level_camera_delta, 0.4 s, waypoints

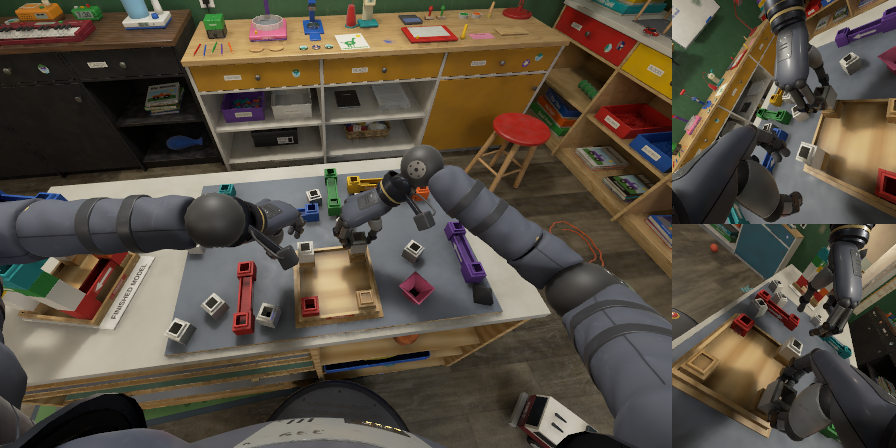R 49 521 346, 0 100 0, -99 0 -11, 30, tips 16 23 124, 24 69 125, 7 69 126, -10 42 56, -22 42 51. L -106 480 313, -8 99 6, -52 1 -85, 48, tips 15 -15 124, 24 -78 126, 6 -78 125, -10 -41 66, -22 -40 59. Base. Head 4 53. Camera 609, 0 80 60, 100 0 0

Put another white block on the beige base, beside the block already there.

R500500500500500500485t502525492i499488497m499487496r500500500l500500500 L477506491501439507501t500501500i500500500m500500500l501500500 B500500500 E499500
